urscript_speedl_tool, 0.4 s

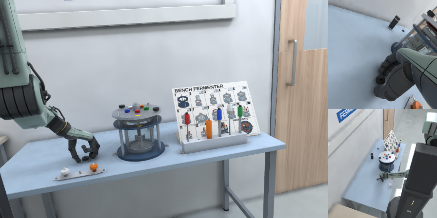R -399 420 890, 0 100 0, 75 0 66, 42, tips 19 25 148, 31 87 150, 8 87 150, -13 49 79. Base. Camera 439, -2 24 97, 100 8 0

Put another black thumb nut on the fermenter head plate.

speedl(in_tool([-0.001, 0.000, 0.001, 0.00, 0.00, 0.00]), a=5)
rq_move(175)
set_thumb([0.000, 0.009, 0.000])
set_index([0.001, -0.009, 0.000])
set_middle([0.000, -0.012, 0.000])
set_ring([0.000, 0.000, 0.000])
set_base([0.000, 0.000, 0.000])
